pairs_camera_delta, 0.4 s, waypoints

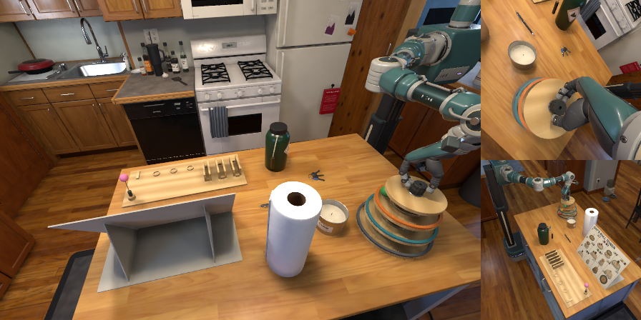R 499 70 610, 20 91 37, -43 -26 86, 34, tips 14 22 125, 24 70 125, 6 71 125, -11 43 56, -22 42 51. Base. Camera 667, -4 -77 -64

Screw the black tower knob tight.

position x=+0 y=-1 z=-2 rotation rx=-1.6 ry=-22.8 rz=-19.4 grip=+10 thumb thumb_x=+1 thumb_y=-6 thumb_z=-1 index index_x=+0 index_y=+6 index_z=+0 middle middle_x=+0 middle_y=+5 middle_z=+0 ring ring_x=+0 ring_y=-1 ring_z=+6 little little_x=+1 little_y=-2 little_z=+5 | base forward=+0 left=+0 turn_left=+0.0
